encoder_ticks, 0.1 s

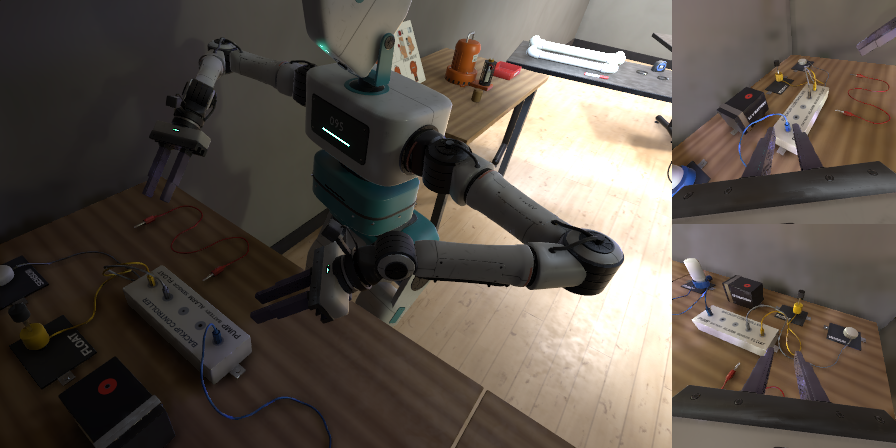R joints 95 72 -93 129 -114 46 38, 514 -185 183, 66 41 -63, 51 -86 -3, 38. L joints 79 88 -81 129 -92 34 2, 481 231 178, 63 -53 -57, -64 -76 1, 32. Torso joints 309. Base. Camera 701 661 762, -51 -58 -63, -79 61 7
3134,2870,989,3516,748,2572,2478,38,2950,3051,1128,3519,997,2431,2068,32,309,0,0,2048

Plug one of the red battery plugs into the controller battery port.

3114,2949,993,3510,767,2571,2428,38,2950,3050,1128,3519,995,2432,2069,32,309,0,0,2048
